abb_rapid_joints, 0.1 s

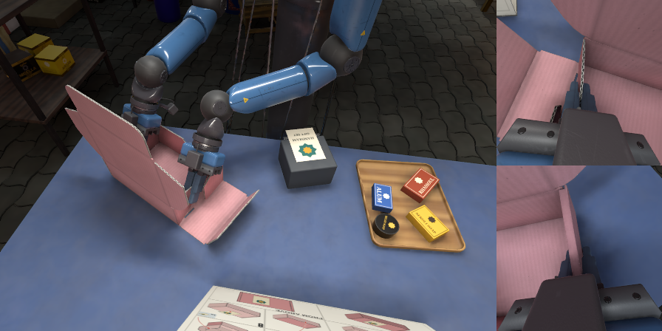R joints -16 -7 95 -8 -58 16, 488 -123 27, 53 3 -85, 4 -100 -1, 13. L joints -29 -6 91 -34 -56 52, 494 102 33, 66 16 -73, 20 -98 -3, 6. Torso joints 741. Base. Camera 721 452 638, -50 -39 -77, -63 78 2
T_ROB_R: MoveAbsJ [-16.2,-7.2,95.5,-8.0,-57.6,16.3], vmax, fine, tool0;
T_ROB_R: g_MoveTo 13.3;
T_ROB_L: MoveAbsJ [-28.9,-6.2,90.9,-33.9,-55.6,52.2], vmax, fine, tool0;
T_ROB_L: g_MoveTo 6.3;
Set_torso [741.3];
Set_base [0.0,0.0,0.0];

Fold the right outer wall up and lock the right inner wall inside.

T_ROB_R: MoveAbsJ [-15.5,-7.2,91.2,-8.6,-53.0,16.9], vmax, fine, tool0;
T_ROB_R: g_MoveTo 28.3;
T_ROB_L: MoveAbsJ [-28.6,-6.5,87.9,-36.2,-51.2,55.9], vmax, fine, tool0;
T_ROB_L: g_MoveTo 0.0;
Set_torso [738.4];
Set_base [-0.2,0.0,0.0];
